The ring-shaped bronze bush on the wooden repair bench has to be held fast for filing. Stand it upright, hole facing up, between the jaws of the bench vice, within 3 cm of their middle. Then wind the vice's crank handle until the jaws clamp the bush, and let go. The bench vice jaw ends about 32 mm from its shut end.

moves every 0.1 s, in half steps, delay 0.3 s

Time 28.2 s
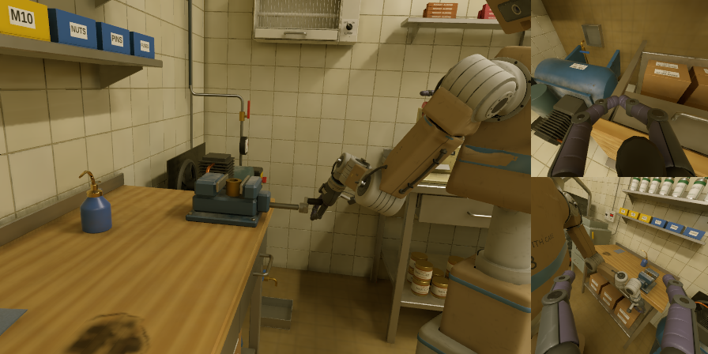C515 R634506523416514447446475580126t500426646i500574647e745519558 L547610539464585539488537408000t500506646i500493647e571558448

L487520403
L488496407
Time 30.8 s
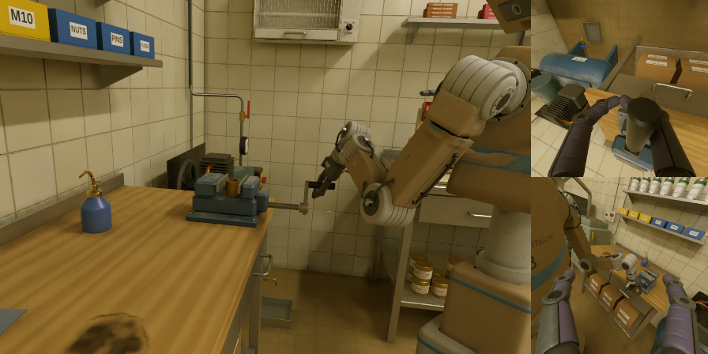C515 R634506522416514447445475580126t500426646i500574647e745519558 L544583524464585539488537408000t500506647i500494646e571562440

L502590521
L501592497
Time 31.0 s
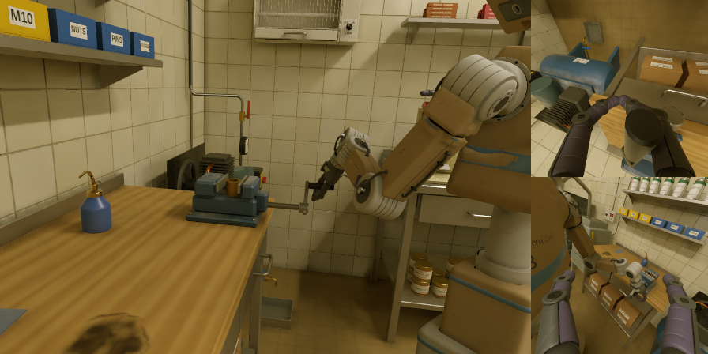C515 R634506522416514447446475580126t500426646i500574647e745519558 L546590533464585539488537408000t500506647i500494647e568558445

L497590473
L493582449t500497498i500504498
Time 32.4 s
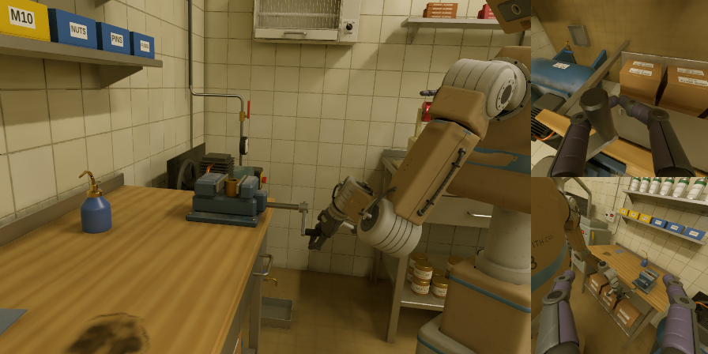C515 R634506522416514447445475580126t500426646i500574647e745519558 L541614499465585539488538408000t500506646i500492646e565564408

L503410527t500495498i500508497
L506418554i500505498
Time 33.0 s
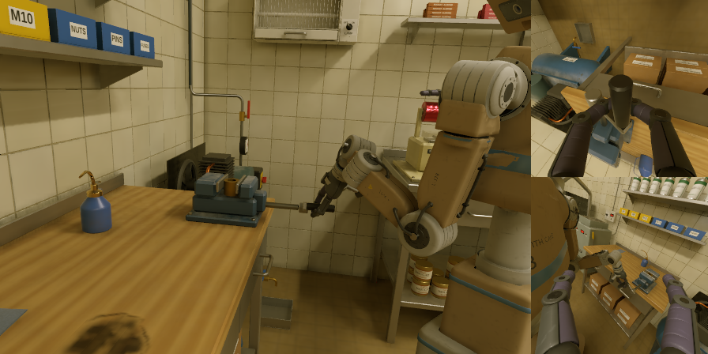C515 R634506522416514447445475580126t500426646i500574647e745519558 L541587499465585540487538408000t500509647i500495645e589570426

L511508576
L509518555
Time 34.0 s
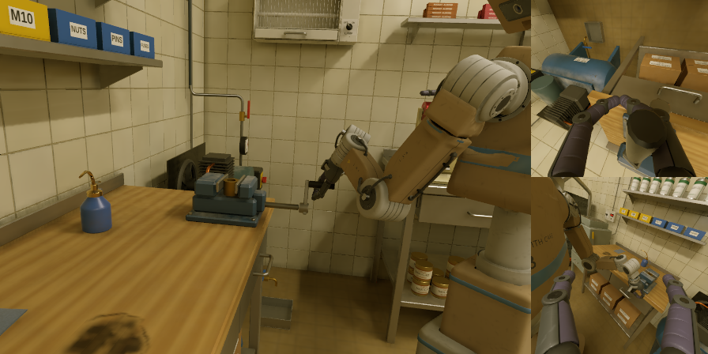C515 R634506522416514447445475580126t500426646i500574647e745519558 L545585527464584540487538409000t500507647i500494646e571561443

L503506518
L503506518
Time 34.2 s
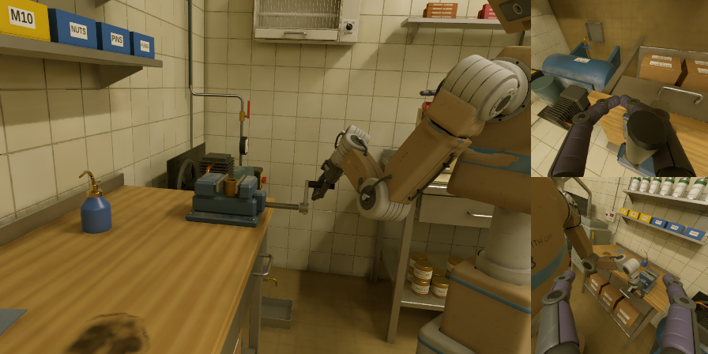C515 R634506522416514447445475580126t500426646i500574647e745519558 L545586527464584541487538409000t500508647i500494646e571561443

L504508520
L505508522
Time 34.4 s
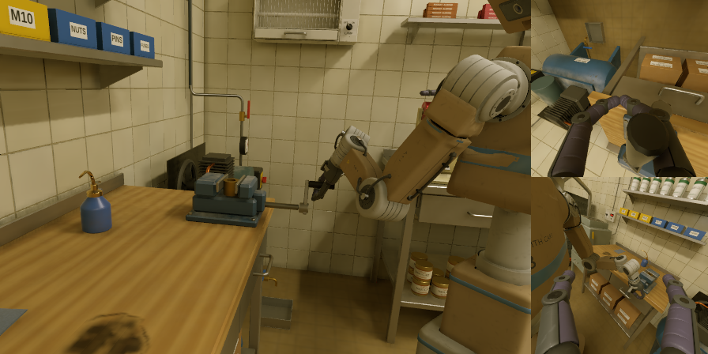C515 R634506522416515447445475580126t500426646i500574647e745519558 L545586527464584541487539409000t500508647i500494646e570560443

L501496502500500500500
hold
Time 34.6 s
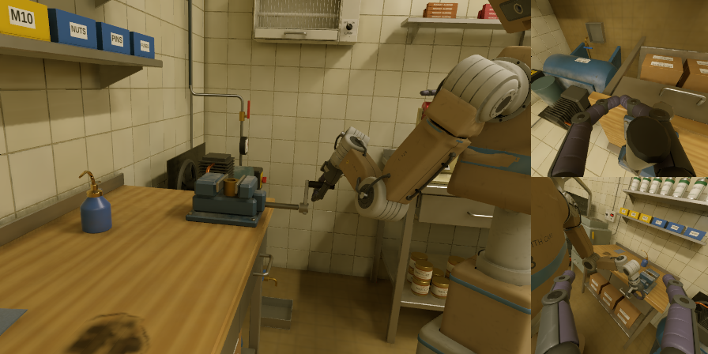C515 R634506521416515447445475580126t500426646i500574647e745519558 L545587528464584541486539409000t500508647i500494646e569560443

L501496502
Lt500496498
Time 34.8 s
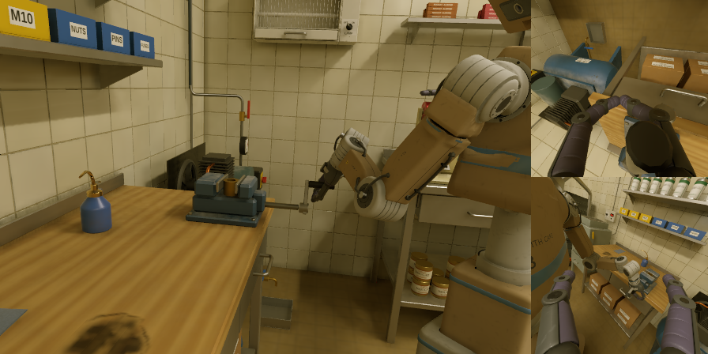C515 R634506521416515447445475580126t500426646i500574647e745519558 L545588528465584542486540409000t500508647i500494646e569560442

hold
Li500503499
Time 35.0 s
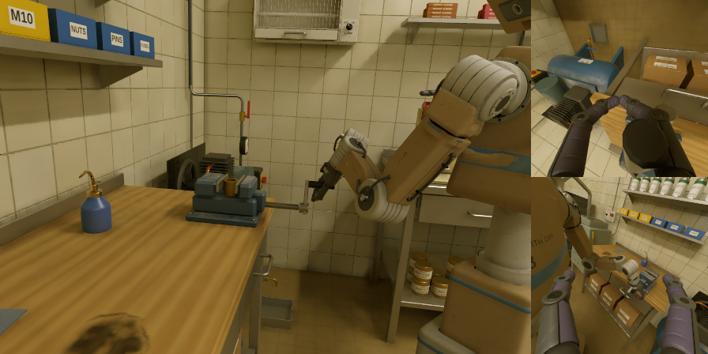C515 R634506522416514447446476580126t500426646i500574647e745519558 L545587528465583543485541410000t500507646i500494646e570561441

L502498499500500500500
hold
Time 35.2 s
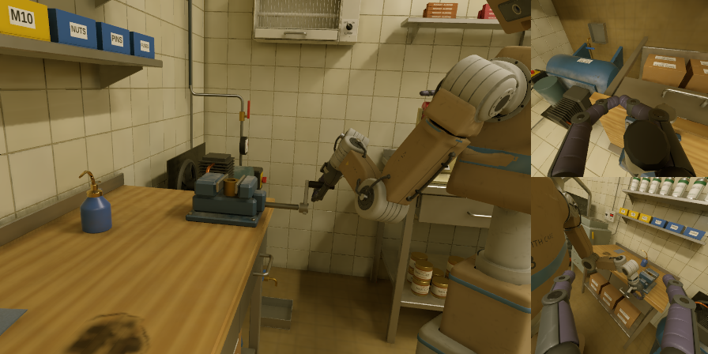C515 R634506522416514447445475580126t500426646i500574647e745519558 L545587528465583543485541410000t500507646i500494646e569561441

hold
L501496497
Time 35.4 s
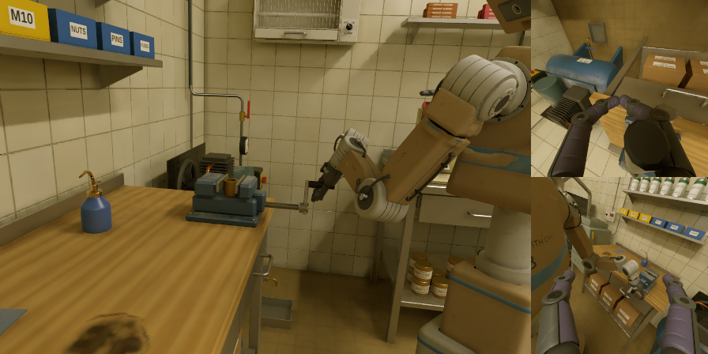C515 R634506522416514447445475580126t500426646i500574647e745519558 L545587528465583543486541410000t500507646i500494646e569561441

L501498497500500500500
hold
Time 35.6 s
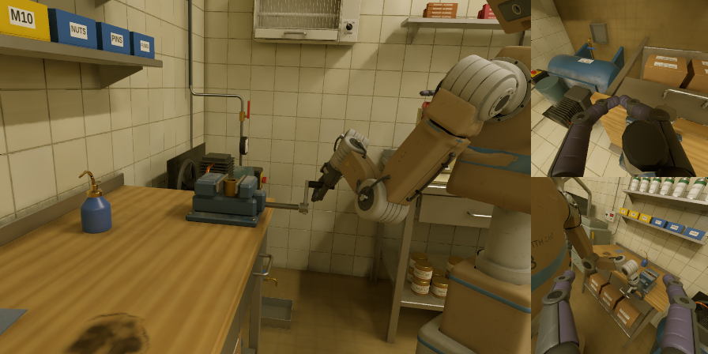C515 R634506522416514447445475580126t500426646i500574647e745519558 L545587528465583544485542410000t500507646i500494646e569561441

hold
hold
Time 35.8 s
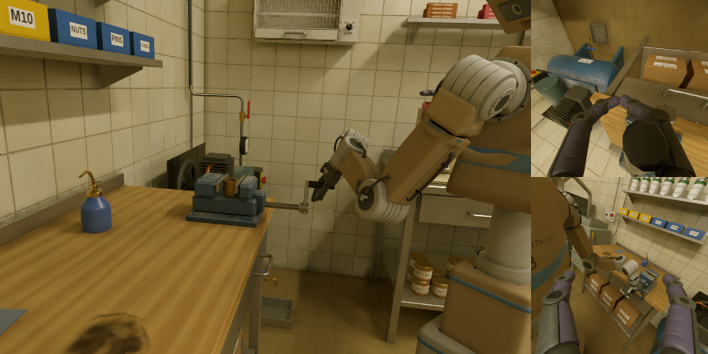C515 R634506522416514447445475580126t500426646i500574647e745519558 L545587528465583544485541410000t500507646i500494646e570561441

L501498497500500500500
hold
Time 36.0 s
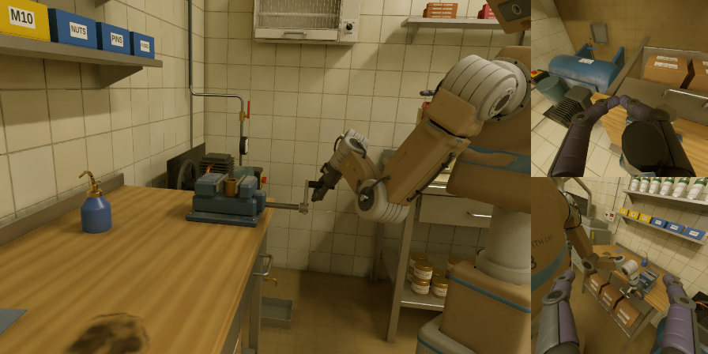C515 R634506522416514447445475580126t500426646i500574647e745519558 L545587528466583545485542411000t500507646i500494646e570561440

hold
Lt500497498
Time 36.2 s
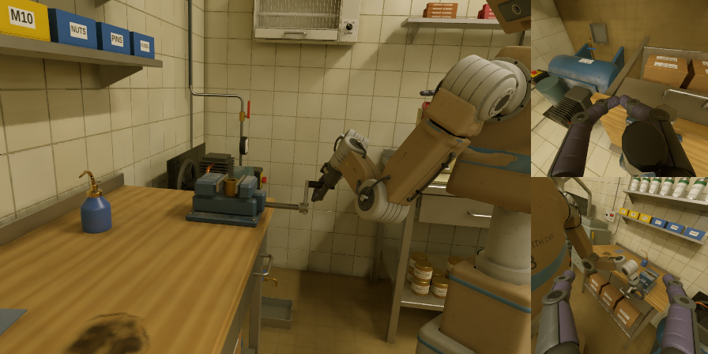C515 R634506522416514447445475580126t500426646i500574647e745519558 L545587528466583544485542410000t500507646i500494646e570561440

hold
Lt500499499i500500499
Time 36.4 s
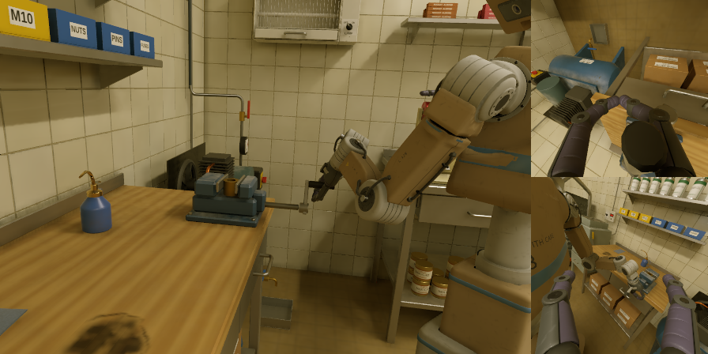C515 R634506522416514447445475580126t500426646i500574647e745519558 L545587528466582545484542411000t500507646i500494646e570561440

Lt500507500i500492500
Lt500516500i500483501
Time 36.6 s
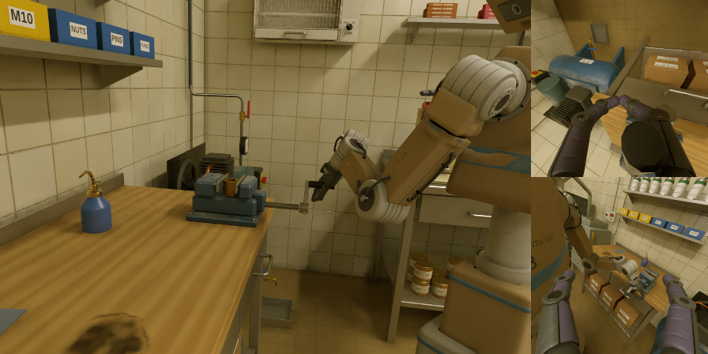C515 R634506522416514447445475580126t500426646i500574647e745519558 L545587528466583545484542411000t500507646i500494646e570561440

Lt500518500i500482501
L498498496t500514500
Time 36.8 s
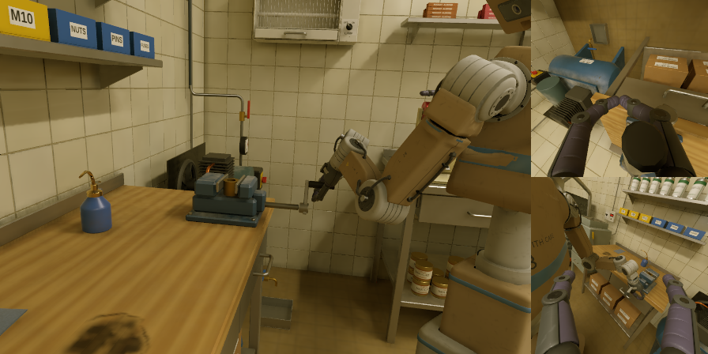C515 R634506522416514447445475580126t500426646i500574647e745519558 L545587528466583545484542411000t500507646i500494646e570561440

Lt500506500i500494500
Lt500501500
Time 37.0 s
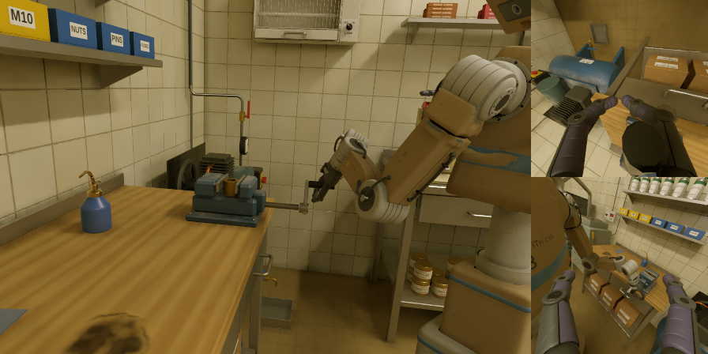C515 R634506522416514447445475580126t500426646i500574647e745519558 L545587529466583545484542411010t500514646i500487646e570561440

Lt500498500
Li500501500
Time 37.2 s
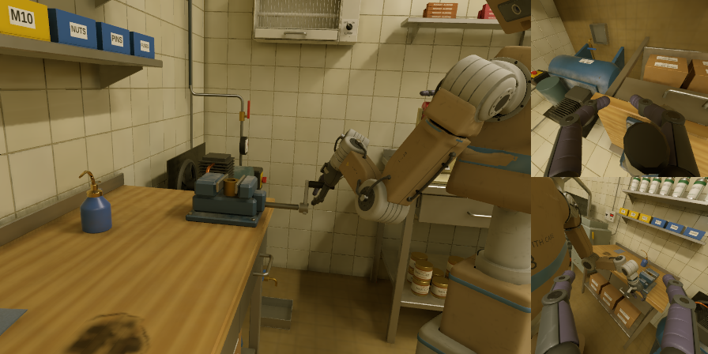C515 R634506522416514447445475580126t500426646i500574647e745519558 L545587529466583545485542411032t500525646i500477646e570561440

hold
L500490491497498499500t500513500i500487500
L499480478494496501500t500518500i500482500
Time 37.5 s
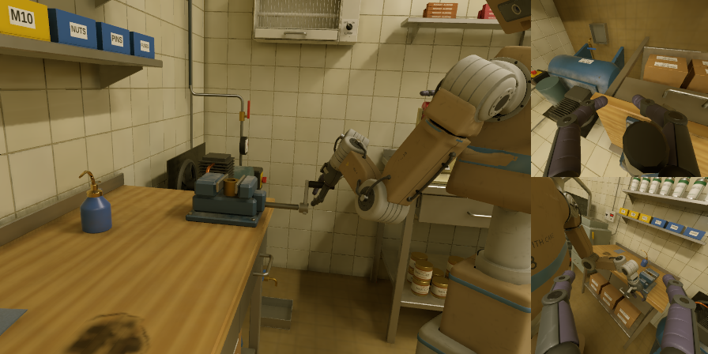C515 R634506522416514447445475580126t500426646i500574647e745519558 L545587528465583544485542410035t500526646i500475646e570561440

L498472470
L496468467
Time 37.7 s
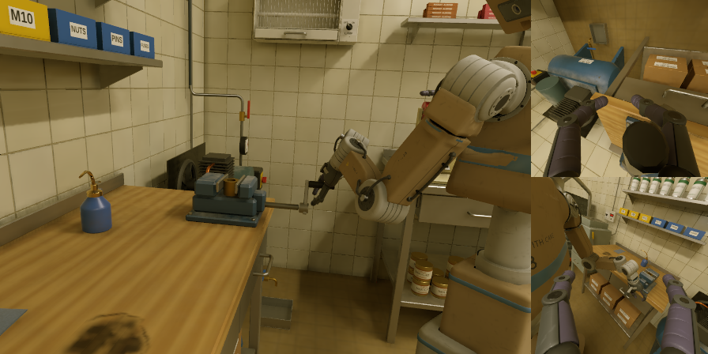C515 R634506522416514447445475580126t500426646i500574647e745519558 L545587528465583544485541410034t500526646i500475646e570561440

L499456461
L500436454
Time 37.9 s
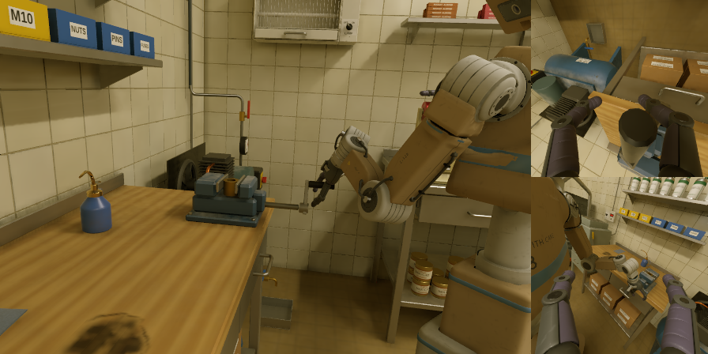C515 R634506522416514447445475580126t500426646i500574647e745519558 L545585526465584542486539409060t500539646i500463647e571562441

L499424446
L499426437e539498520
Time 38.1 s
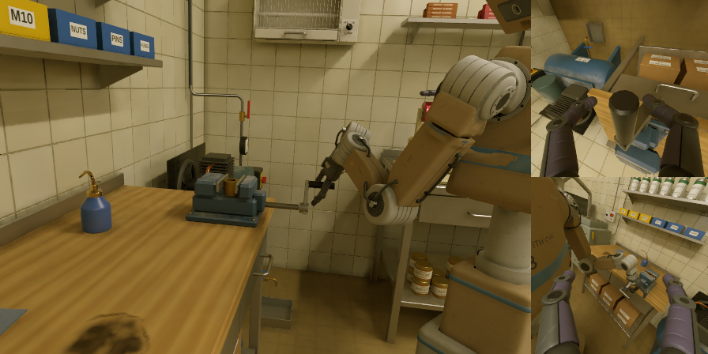C515 R634506522416514447445475580126t500426646i500574647e745519558 L544582522465584542486539409068t500543646i500458647e575563441

L497444423e528504499
L493468407e526512480
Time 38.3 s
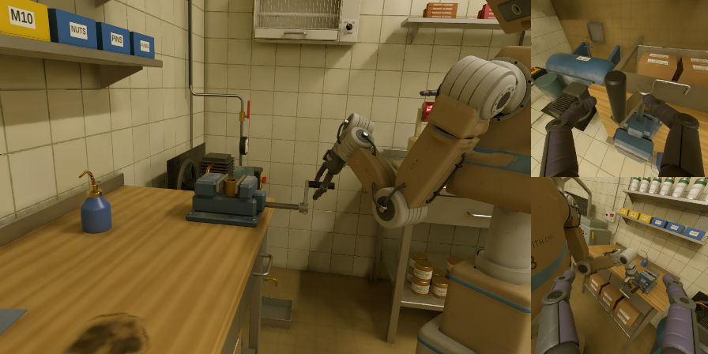C515 R634506522416514447445475580126t500426646i500574647e745519558 L544574517465584542486540409069t500543646i500458646e580564442

L491488413e518516466
L490494437e477516451
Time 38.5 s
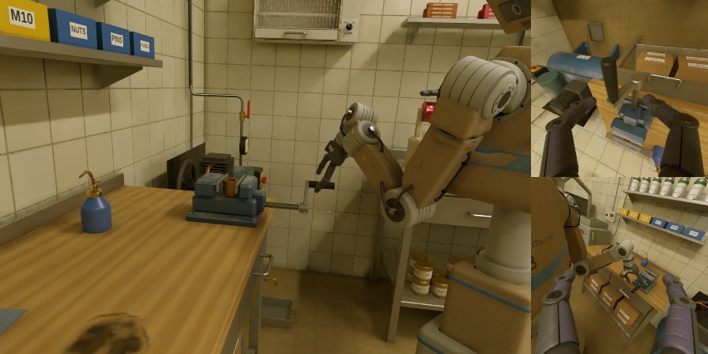C515 R634506523416514447445475580126t500426646i500574647e745519558 L544567511465584542486540409069t500543646i500458646e586564444

L494496455e414512417
L498500475e418504431
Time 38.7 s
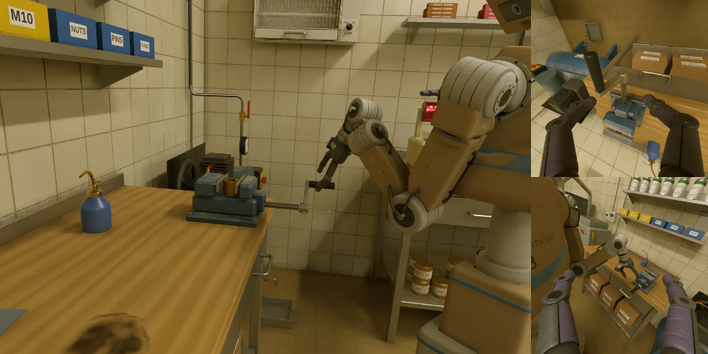C515 R634506522416514447445475580126t500426646i500574647e745519558 L543565501465584542486540409069t500543646i500458646e589565442

L499502487e462500468
hold
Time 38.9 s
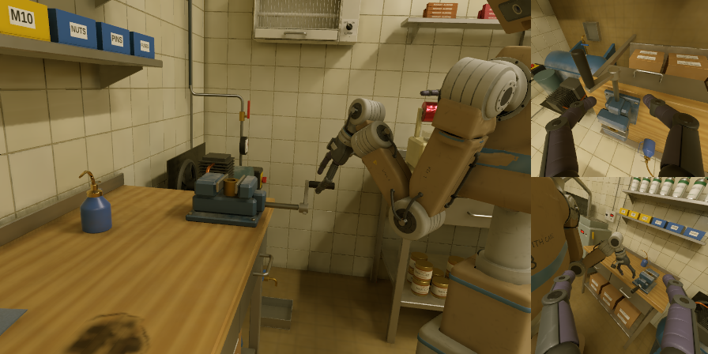C515 R634506522416514447445475580126t500426646i500574647e745519558 L542564495465584542486540409069t500543646i500458646e588567437

hold
hold
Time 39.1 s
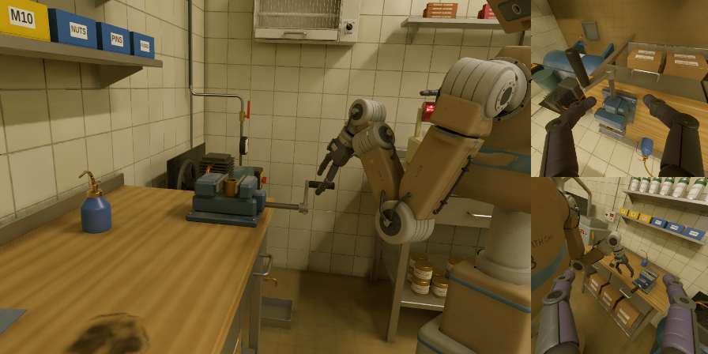C515 R634506522416514447445475580126t500426646i500574647e745519558 L542565493464584541486539409069t500543646i500458646e579568429

hold
hold
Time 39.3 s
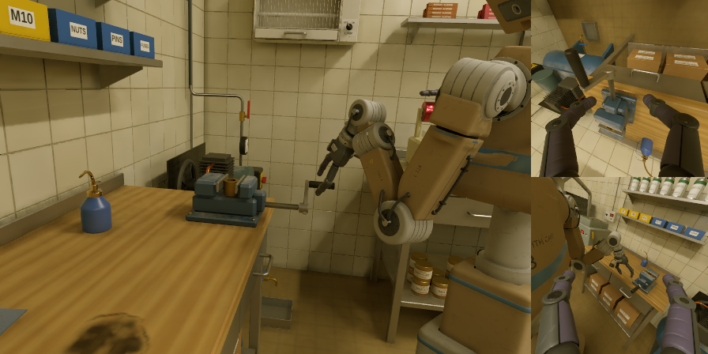C515 R634506522416514447445475580126t500426646i500574647e745519558 L542565493464584541486539409069t500543646i500458646e578568428

hold
hold
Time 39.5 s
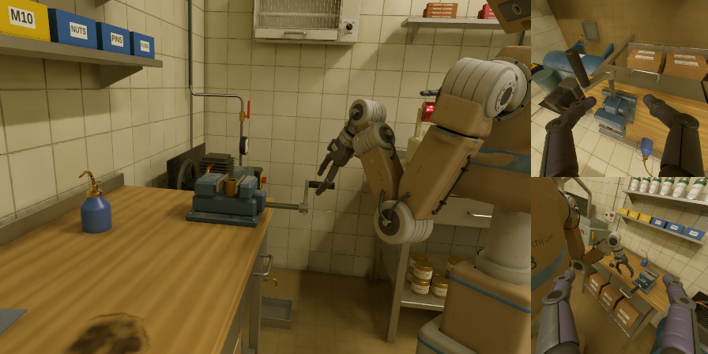C515 R634506522416514447445475580126t500426646i500574647e745519558 L542564493464584541486539409069t500543646i500458646e578568428

hold
hold
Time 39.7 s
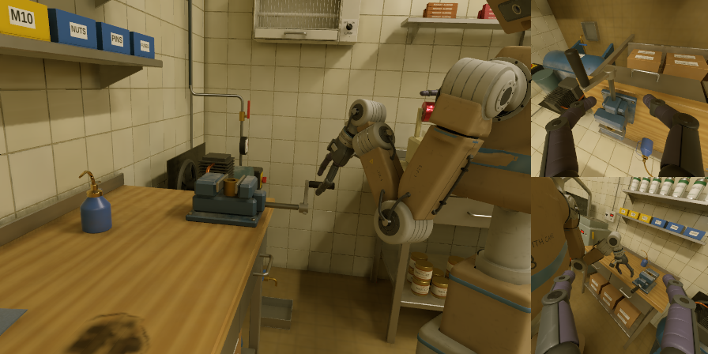C515 R634506522416514447445475580126t500426646i500574647e745519558 L542565493464584541486539409069t500543646i500458646e578568428

hold
hold
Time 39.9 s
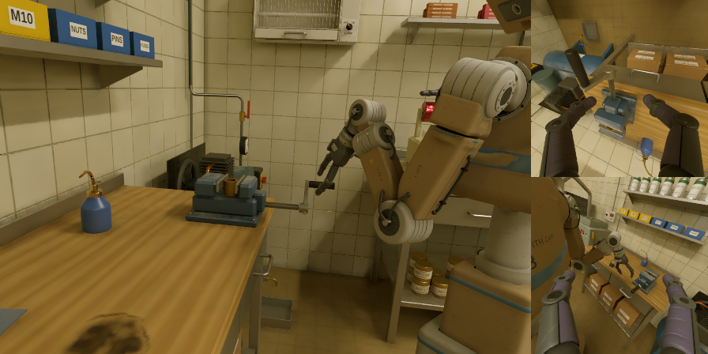C515 R634506522416514447445475580126t500426646i500574647e745519558 L542565493464584541486539409069t500543646i500458646e578568428

hold
hold
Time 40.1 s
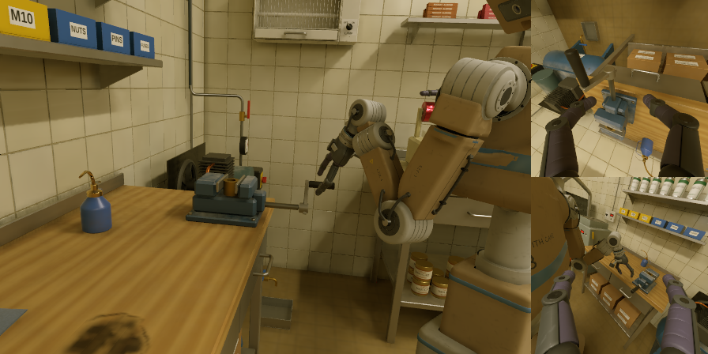C515 R634506522416514447445475580126t500426646i500574647e745519558 L542565493464584541486539409069t500543646i500458646e578568428

done
